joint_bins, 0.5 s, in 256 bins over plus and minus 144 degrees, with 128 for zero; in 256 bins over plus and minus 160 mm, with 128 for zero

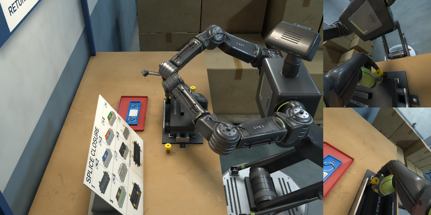R joints 119 -1 -120 62 108 -111 144, 527 -87 92, 1 -1 -100, -7 -100 1, 10, tips 13 29 124, 15 63 125, 7 45 63, -10 43 56, -22 42 51. L joints 100 28 -84 85 136 -102 -87, 393 83 92, -1 -1 -100, 90 44 -1, 10, tips 15 -30 124, 15 -64 125, 6 -45 63, -11 -43 55, -22 -42 50. Torso joints 241. Base. Camera 491 1135 996, 4 -78 -63, -100 -3 -2

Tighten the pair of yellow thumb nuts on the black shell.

129 129 129 131 127 130 126 0 125 118 131 127 138 131 128 128 128 128 128 128 128 128 128 128 130 128 130 128 130 131 0 127 138 131 126 118 131 128 128 128 128 128 128 128 128 128 128 128 128 128
